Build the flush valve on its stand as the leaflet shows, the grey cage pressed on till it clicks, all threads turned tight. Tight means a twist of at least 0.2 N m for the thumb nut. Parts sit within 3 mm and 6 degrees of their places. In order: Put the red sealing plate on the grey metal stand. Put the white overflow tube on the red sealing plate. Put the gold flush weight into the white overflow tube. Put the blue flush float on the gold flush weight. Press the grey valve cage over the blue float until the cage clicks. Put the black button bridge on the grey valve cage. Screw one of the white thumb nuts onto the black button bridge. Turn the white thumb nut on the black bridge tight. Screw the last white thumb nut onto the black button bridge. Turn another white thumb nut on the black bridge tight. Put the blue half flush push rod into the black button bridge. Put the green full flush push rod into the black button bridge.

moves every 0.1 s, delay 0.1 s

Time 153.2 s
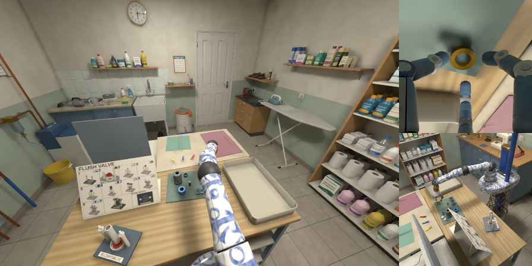C530 R519690428499599513499487599052t500466647i530517646m471517647e508606342

R500505500
R500510500
R500512500
R500510500
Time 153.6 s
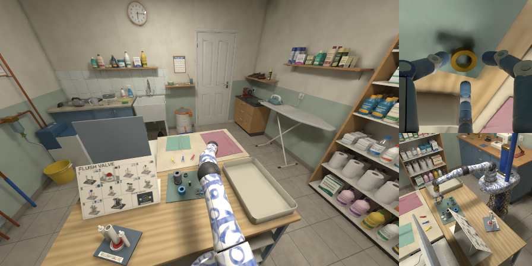C530 R519692428499599513499487599052t500466647i530517646m471517647e508607342

R500506500
hold
hold
hold
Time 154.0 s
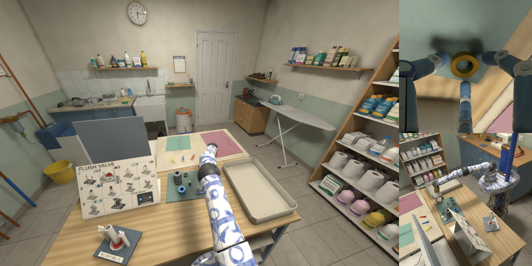C530 R519695428499599513499487599052t500466647i530517646m471517647e508608342

Rt500504500i497498500m503498500
Rt500504499i495497499m506497498
Rt500501500i499500500m502499500
Rt500502500i498499500m502499500
R501500499t500508498i491495497m509495497
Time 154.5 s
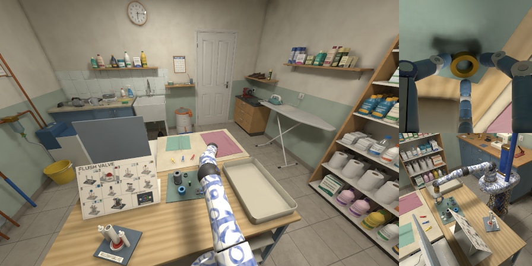C530 R519695428499599513499486599045t500469646i527515646m475515646e508608342

R500501497499500500500t500501500i499499500m502499500
R500501493497500500500i501501501m497501501
R500501489494500500500i504502502m494503502
R501502487493500500500
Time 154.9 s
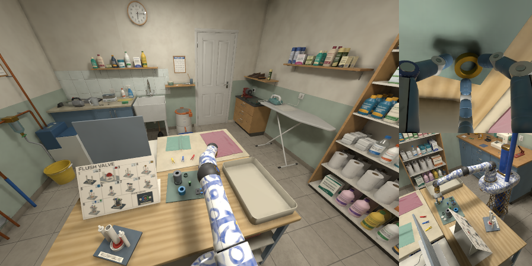C530 R519695426499599511499489599042t500471646i525515646m476514646e508608342

R501503486493500500500i501500501m498501501
R501502487494500500500
R500501491496500499500
R500500495497500499500m502499500
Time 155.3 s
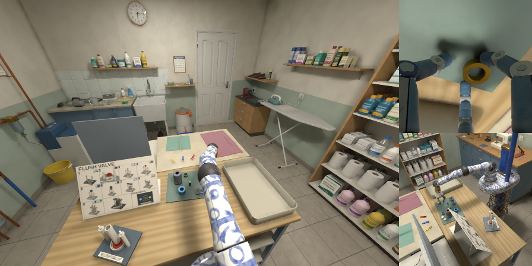C530 R519696420499600502499498600047t500470646i527515647m472516647e508608342

Rm502499499
hold
hold
Rt500504501i494497500m505497500
Rt500504500
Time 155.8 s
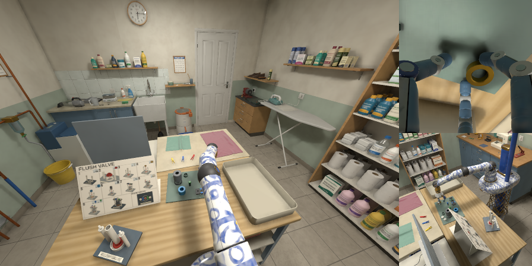C530 R519696419500600500499500600045t500470646i527515647m473515647e508609342

Rt500505500i497499499m501500500
Rt500505500i499500499m499501499
Rt500505500
Rt500505500
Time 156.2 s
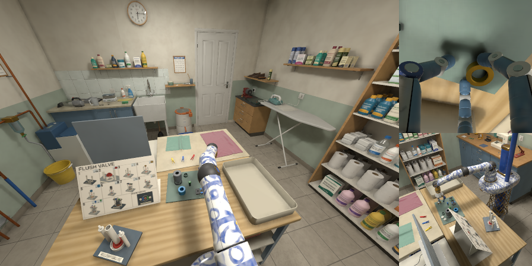C530 R519696419500600500499500600038t500476647i524513647m474514647e508609342

Rt500505500
Rt500505500m500501500
Rt500505500
Rt500505500
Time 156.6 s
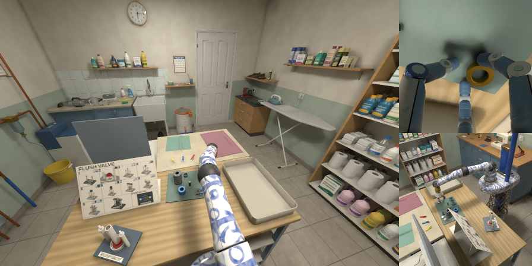C530 R519696419500600500499500600035t500482647i524513647m473514646e508609342

Rt500505500
Rt500505500
Rt500505500
Rt500505500
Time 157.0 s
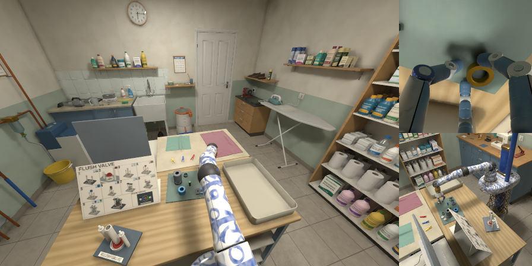C530 R519696419500600500499500600031t500489647i524513647m473515646e508609342

Rt500505500
Rt500502499i496499499m503499500
Rt500505496i490495496m509495497
Rt500510493i483491492m517491493
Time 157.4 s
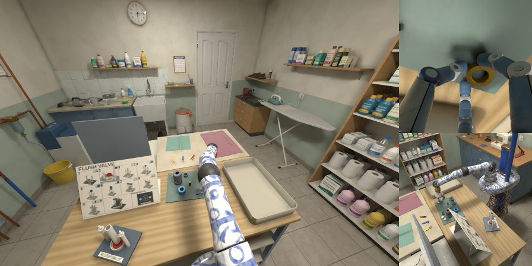C530 R519696419500600500499500600026t500494647i524513647m473515646e508609342

Rt500512492i480489490m520489491
Rt500510495m515492493
Rt500504499i493496498m505498499
Rt500499502i501500502m496503503
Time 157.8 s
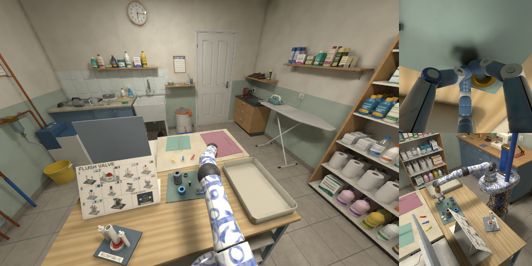C530 R519696419500600500499500600003t500503641i511507641m489506641e508609342

Rt500492505i507504505m492505506
Rt500493504i503502504m496502505
Ri501501503m499501503
Rt500499501i497498501m503498501
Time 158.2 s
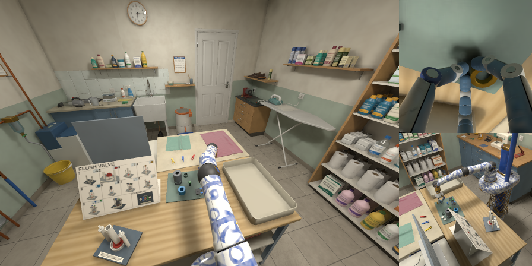C530 R519696419500600500499500600012t500496646i515509646m482510647e508609342

Ri496498500m505498500
Ri495497500m505497500
Ri495497499m506497499
Ri495497499m506497499
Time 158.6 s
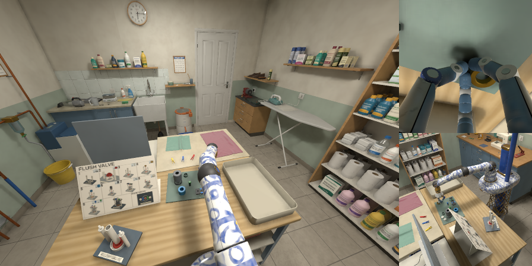C530 R519696419500600500499500600006t500496646i511506647m487507647e508609342

R500497500i495497500m505497500
R500494499m505498500
R498484497t500501500i494497500m505497500e493489496
R494471494t500502499i496498498m503498498e489478492
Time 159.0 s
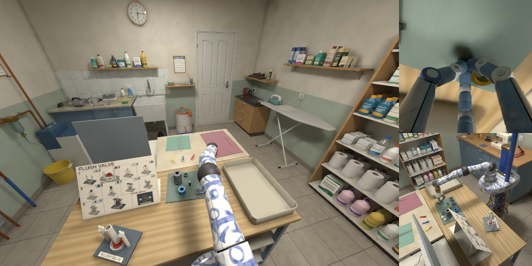C530 R519694419500600500499500600001t500494647i509505648m491505648e508608342

R486466485500501500500t500505498i493496496m506497497e481467486
R476470474500502500500m507497496e471461478
R467476465499503500500i493496496e466461472
R463482462499503500500e467465470
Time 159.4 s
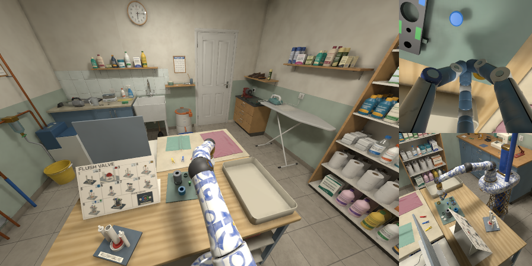C530 R512681411500600501501499600000t500495647i507504648m492504647e499595336

R463485461499502500500e469469468
R462485460499502500500
R462485461499502499500i494497497m506497497
R463485461499502499500
